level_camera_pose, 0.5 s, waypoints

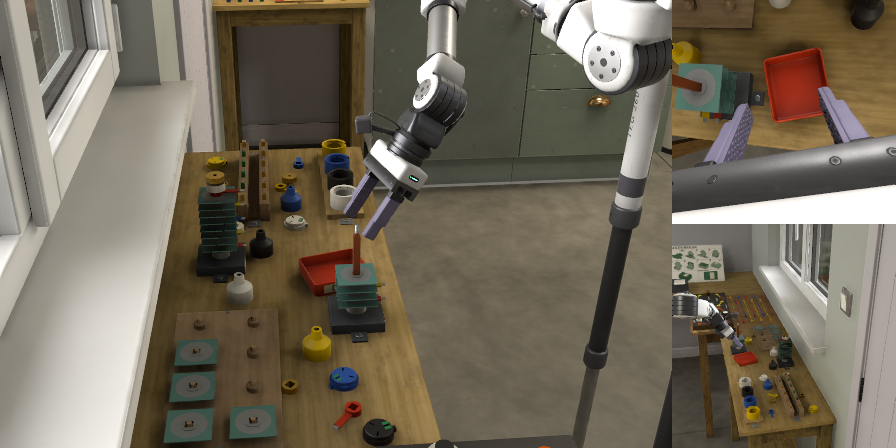R 40 627 1161, -53 82 -20, -36 0 93, 68. Base. Camera 737, 0 48 88, 100 0 0
R510657540447582480464500593068 B500500500

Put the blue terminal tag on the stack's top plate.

R497661586465584459425500566052
